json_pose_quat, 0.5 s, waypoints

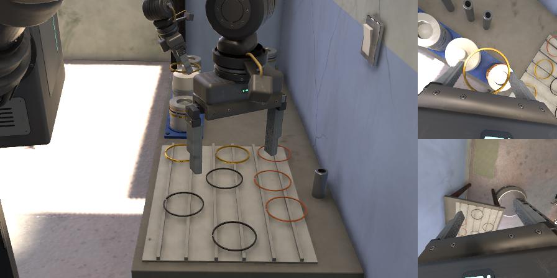R 418 -402 375, 0 0 -100, -97 -26 0, 110. L 474 494 196, 39 6 -92, 16 -99 1, 99. Base. Camera 270 -943 700, 17 86 -47, 98 -19 2
{"right": {"position": [0.418, -0.402, 0.375], "rotation": [0.001, 0.794, -0.608, 0.001], "gripper": 0.110}, "left": {"position": [0.474, 0.494, 0.196], "rotation": [0.013, -0.976, -0.081, -0.201], "gripper": 0.099}, "base": [0.000, 0.000, 0.000]}

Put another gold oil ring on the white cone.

{"right": {"rotation": [-0.001, 0.794, -0.608, 0.002]}, "left": {"position": [0.492, 0.567, 0.178], "rotation": [0.031, -0.965, -0.152, -0.213], "gripper": 0.098}}
